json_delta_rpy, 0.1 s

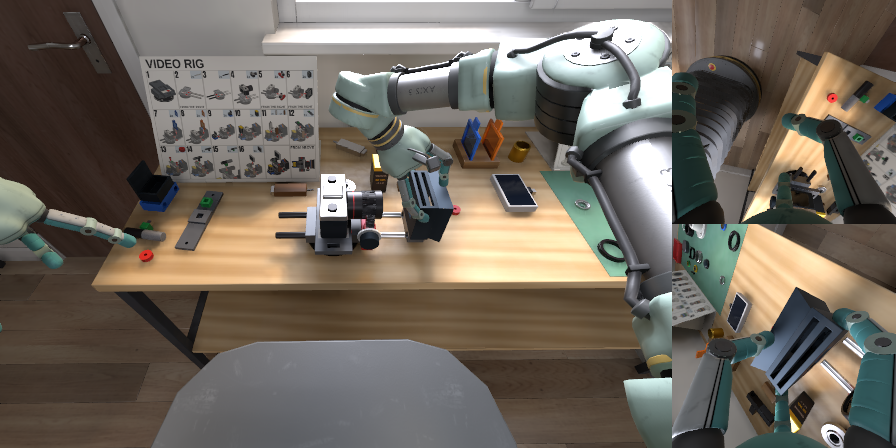R 553 -196 150, 0 -65 -76, 0 76 -65, 89, tips 0 -21 147, 61 31 146, -60 31 146. L 356 399 191, 0 0 -100, 64 77 0, 120, tips 0 6 145, 86 -49 137, -86 -49 138. Base. Head -1 49. Camera 104 1 566, 65 -1 -76, -2 -100 0

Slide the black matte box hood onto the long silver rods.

{"right": {"grip": 0.52}}
